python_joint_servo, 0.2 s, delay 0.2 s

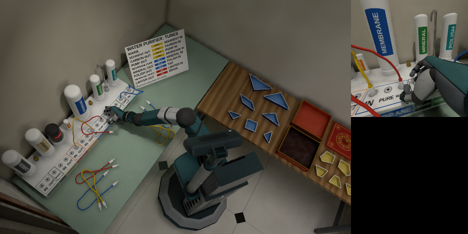R joints -44 32 109 -28 55, 517 496 78, 8 77 -63, 98 4 18, 15, tips 17 26 107, 17 68 108, 6 44 74. Torso joints 480. Base. Camera -260 534 1580, 38 -26 -89, -37 -92 11
arm.servo_j([-0.773, 0.556, 1.911, -0.486, 0.969])
arm.gripper.move(0.015)
arm.move_thumb(0.017, 0.026, 0.107)
arm.move_index(0.017, 0.068, 0.108)
arm.move_middle(0.006, 0.044, 0.074)
torso.move(0.480)
base.move(0.000, 0.000, 0.000)

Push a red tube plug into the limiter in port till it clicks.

arm.servo_j([-0.769, 0.368, 2.131, -0.520, 0.968])
arm.move_index(0.016, 0.069, 0.108)
